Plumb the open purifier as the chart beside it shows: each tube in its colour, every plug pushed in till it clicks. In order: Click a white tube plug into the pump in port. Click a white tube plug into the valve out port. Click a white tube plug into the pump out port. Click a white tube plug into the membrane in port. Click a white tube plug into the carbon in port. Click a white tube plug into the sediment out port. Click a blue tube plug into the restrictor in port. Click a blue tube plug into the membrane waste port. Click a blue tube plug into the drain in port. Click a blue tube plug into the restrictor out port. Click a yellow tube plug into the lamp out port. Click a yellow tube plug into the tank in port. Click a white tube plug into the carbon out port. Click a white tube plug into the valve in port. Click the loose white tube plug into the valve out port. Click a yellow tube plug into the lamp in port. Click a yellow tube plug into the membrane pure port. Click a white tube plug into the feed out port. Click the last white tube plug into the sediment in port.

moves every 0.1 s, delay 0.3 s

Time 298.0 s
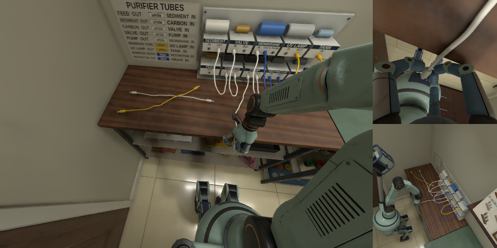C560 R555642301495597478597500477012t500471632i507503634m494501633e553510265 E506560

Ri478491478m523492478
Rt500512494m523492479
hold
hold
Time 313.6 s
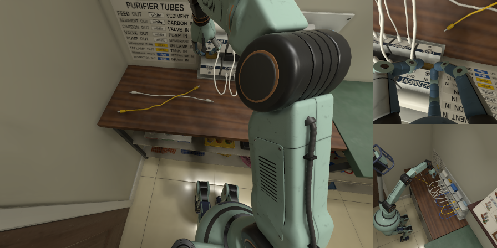C560 R513584392519593531415500552015t500468638i507503645m494502645e533529290 E506560

R489555501499512502500
R495554501499509501500
R501549500499507501500
R503544500500505501500
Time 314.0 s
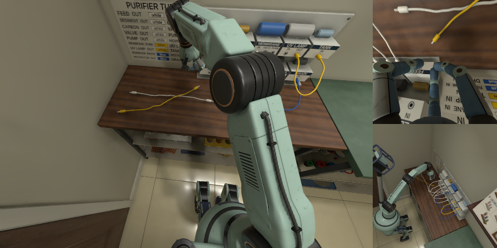C560 R504607393523594523429500571015t500468638i507503645m494502645e524542298 E506560

R503530500
R502513500
hold
hold
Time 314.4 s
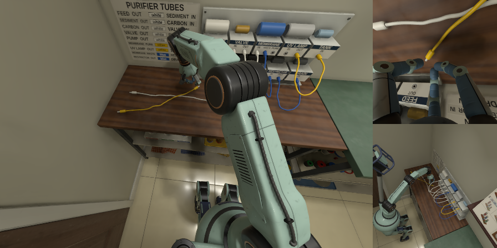C560 R504627393525595520436500577015t500468638i507503645m494502645e523549302 E506560

Rt500498502i499500500
Rt500498507i497499499
hold
Rt500497505
hold
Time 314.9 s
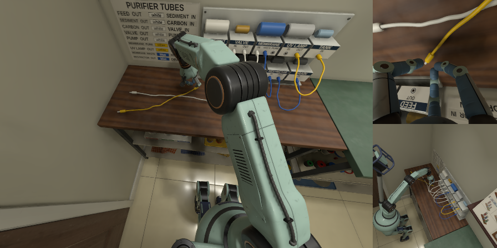C560 R504628393524595520436500577016t500467639i507503645m494502645e523549302 E506560

hold
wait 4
R502510502499501500500t500498495i497499487m503500488
R503520503
R503522503t500499495
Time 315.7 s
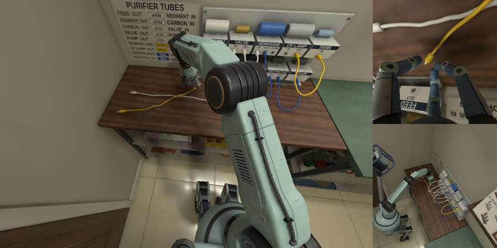C560 R504628393524595520436500577018t500463646i507503646m494502645e523549302 E506560

R502517501t500503494i497500495
R501514500t500504494
R500511500
R500508500t500503497
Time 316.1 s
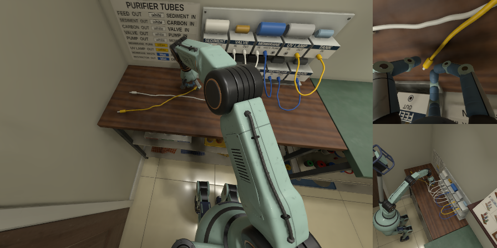C560 R505635394525595519437501577019t500461641i507502635m494502635e523553304 E506560

R499508500t500504497
Rt500504498
Rt500504499
R501507500
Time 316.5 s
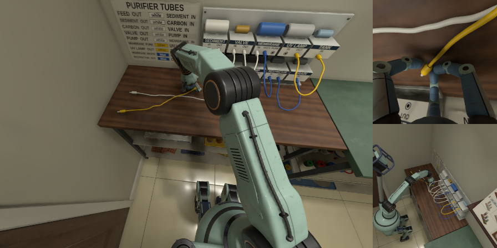C560 R505639394524595520437500577015t500466635i506502634m494502634e522554305 E506560

hold
hold
hold
Rt500496501m503501499
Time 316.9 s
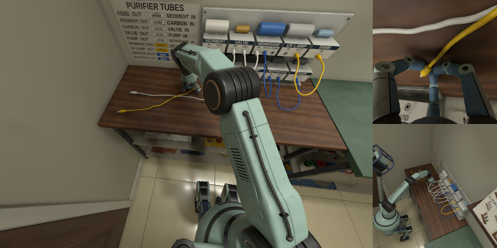C560 R505639394524595520437500577012t500471633i505501633m494501633e523554305 E506560

Rt500503499i490496492m511497492
Rt500511495i483491483m518492484
Rt500517491i479489476m522490477
Rt500513493
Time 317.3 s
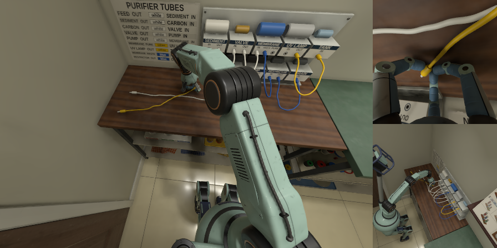C560 R505639394523595520437500577012t500470633i505501633m493501633e523554305 E506560

Rt500511495i479490479m522491479
Rm523490479
R502497496i478491478
R502482491
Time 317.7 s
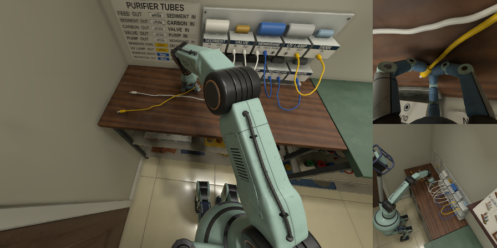C560 R505639394523595520437499577008t500475631i504500631m494500631e523554305 E506560

R500472483500502499500t500511494i478490478
R500473472500506500500t500507497i482493484m519493484
R501479465500510500500t500506498i483494486m517494486
R502481460500512500500t500508496i482493483m519493483
